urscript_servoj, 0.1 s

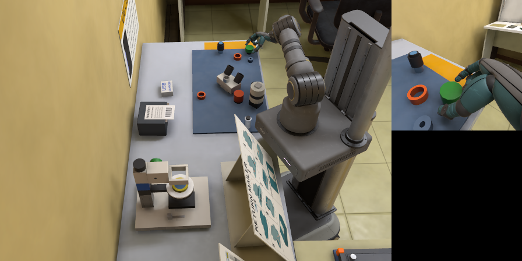R joints 106 74 -30 66 -78 -69 115, -85 -539 41, 71 -7 -70, -10 -99 0, 35, tips 13 6 104, 13 72 106, 5 36 63. Torso joints 574. Base. Camera 792 702 1225, -27 -59 -76, -89 45 -3
servoj([1.8450, 1.2846, -0.5245, 1.1453, -1.3675, -1.2038, 2.0061])
rq_move(143)
set_thumb([0.013, 0.006, 0.104])
set_index([0.013, 0.072, 0.106])
set_middle([0.005, 0.036, 0.063])
set_torso([0.574])
set_base([0.000, 0.000, 0.0000])

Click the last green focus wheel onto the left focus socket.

servoj([1.8447, 1.2907, -0.5225, 1.1402, -1.3650, -1.2001, 2.0050])
rq_move(150)
set_thumb([0.013, 0.009, 0.104])
set_index([0.013, 0.070, 0.106])
set_middle([0.005, 0.036, 0.062])
set_base([0.000, 0.000, -0.0005])
